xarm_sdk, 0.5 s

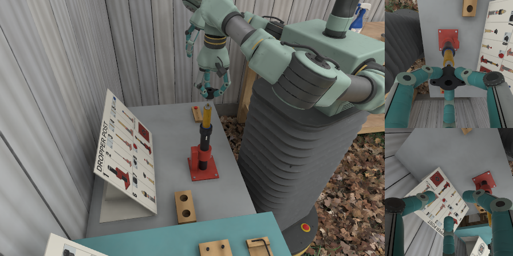R 355 -304 409, 29 -8 -95, -9 99 -10, 50, tips 0 -33 146, 29 16 146, -29 16 146. L 418 -88 378, 1 -1 -100, 98 18 1, 27, tips 0 19 145, 17 -10 145, -23 -12 146. Base. Camera 797 451 799, -38 -65 -66, -87 49 3
right.set_servo_cartesian([354.8, -303.6, 409.3, -173.8, 16.3, -173.3])
right.set_gripper_position(300)
right.move_thumb(0.0, -33.2, 146.0)
right.move_index(28.7, 16.4, 146.2)
right.move_middle(-28.7, 16.2, 146.3)
left.set_servo_cartesian([418.3, -87.9, 378.5, 179.4, 0.6, 100.5])
left.set_gripper_position(160)
left.move_thumb(0.0, 19.0, 145.1)
left.move_index(16.6, -10.3, 145.1)
left.move_middle(-22.7, -12.1, 146.4)
base.move(0.0, 0.0, 0.0)

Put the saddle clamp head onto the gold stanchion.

right.set_servo_cartesian([354.8, -302.8, 409.6, -173.8, 16.3, -173.3])
right.set_gripper_position(299)
right.move_thumb(0.0, -33.3, 146.0)
right.move_index(28.9, 16.4, 146.1)
right.move_middle(-28.9, 16.2, 146.3)
left.set_servo_cartesian([418.3, -89.1, 374.3, 179.8, 0.2, 102.0])
left.set_gripper_position(71)
left.move_thumb(-1.0, 15.9, 144.0)
left.move_index(9.5, -11.2, 143.1)
left.move_middle(-5.5, -3.5, 138.3)
